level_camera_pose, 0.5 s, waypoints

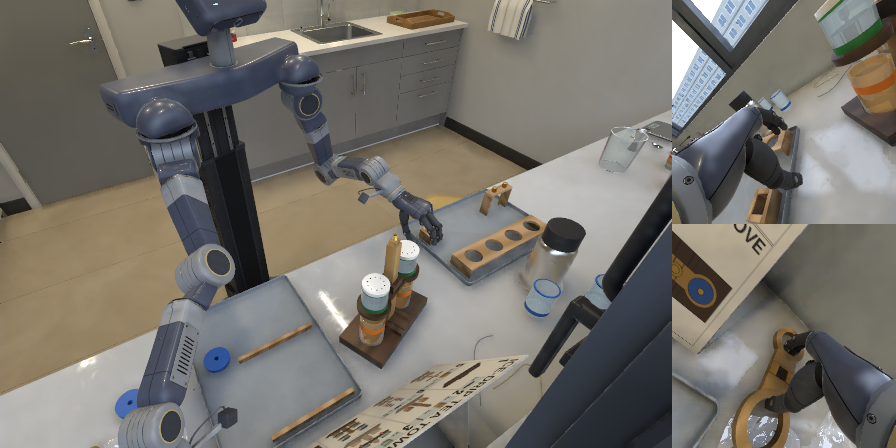R -210 786 132, -6 100 -5, 60 0 -80, 76, tips 15 2 125, 24 93 125, 7 94 125, -10 40 61, -21 40 55. L 235 709 781, 32 91 -28, -68 43 60, 72, tips 15 -3 125, 24 -90 125, 6 -90 125, -10 -40 66, -22 -39 59. Base. Camera 800, -1 64 77, 100 1 0
R447696283494600495560500420076t500500500i500500500m500500500r500500500l500500500 L559677445532591472432543560072t500500500i500500500m500500500r500500500l500500500 B500500500

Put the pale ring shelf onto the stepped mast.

R443685291494600495566500425061t501525499i499487500m500488499r499501496l500501497 L559677445532591472432543560073t500501500
